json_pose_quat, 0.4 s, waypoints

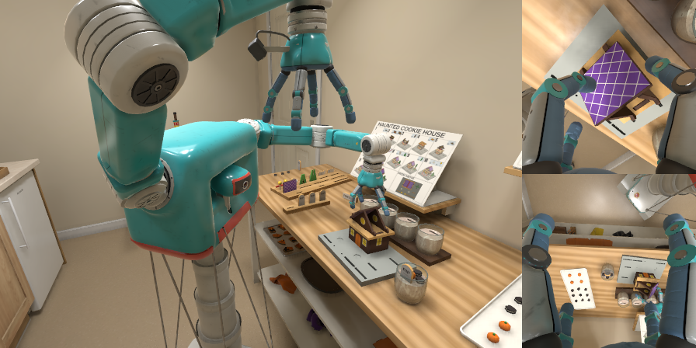R 372 -194 531, 0 0 -100, 0 100 0, 126, tips 0 -73 123, 72 0 123, 0 72 123, -72 0 123. L 492 269 167, -5 6 -100, 79 61 0, 95, tips 0 54 123, 26 0 123, 0 -55 123, -98 0 107. Base. Camera 469 -663 598, -35 88 -33, 93 35 -5
{"right": {"position": [0.372, -0.194, 0.531], "rotation": [0.000, 0.000, 1.000, 0.000], "gripper": 0.126, "thumb": [0.000, -0.073, 0.123], "index": [0.072, 0.000, 0.123], "middle": [0.000, 0.072, 0.123], "ring": [-0.072, 0.000, 0.123]}, "left": {"position": [0.492, 0.269, 0.167], "rotation": [0.035, -0.440, -0.897, -0.018], "gripper": 0.095, "thumb": [0.000, 0.054, 0.123], "index": [0.026, 0.000, 0.123], "middle": [0.000, -0.055, 0.123], "ring": [-0.098, 0.000, 0.107]}, "base": [0.000, 0.000, 0.000]}

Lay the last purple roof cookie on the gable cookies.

{"left": {"position": [0.491, 0.270, 0.177], "rotation": [0.037, -0.442, -0.896, -0.018], "gripper": 0.094, "middle": [0.000, -0.052, 0.123], "ring": [-0.086, 0.000, 0.114]}}
